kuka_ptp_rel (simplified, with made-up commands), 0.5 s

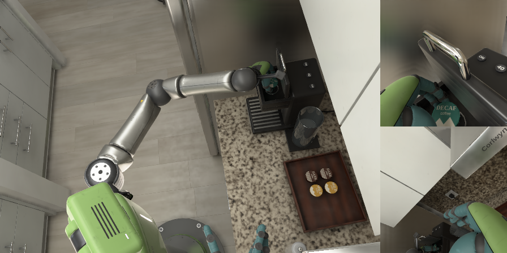R joints 104 58 -32 137 83 -82 152, 344 -114 1480, 37 93 -6, 90 -38 -21, 96, tips 15 -12 123, 21 106 124, 4 106 125, -13 107 122, -28 104 102. L joints 81 42 -58 85 42 -97 91, 691 318 1170, 29 -20 -94, -55 -84 1, 32, tips 15 -21 124, 24 -69 125, 6 -69 125, -10 -43 56, -22 -42 51. Camera 327 -192 2213, 3 42 -91, 91 -39 -15

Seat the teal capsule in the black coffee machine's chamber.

R: PTP_REL {A1 0.06, A2 -0.08, A3 -0.05, A4 0.00, A5 -0.04, A6 -0.05, A7 0.05}
L: PTP_REL {A1 -1.94, A2 0.27, A3 -0.10, A4 0.31, A5 -0.81, A6 1.73, A7 0.80}
L: GRIP(18.1)
L: SET_thumb({thumb_x 0.0, thumb_y 8.7, thumb_z 2.0})
L: SET_index({index_x 0.9, index_y -4.8, index_z 1.3})
L: SET_middle({middle_x 0.1, middle_y -3.7, middle_z 1.3})
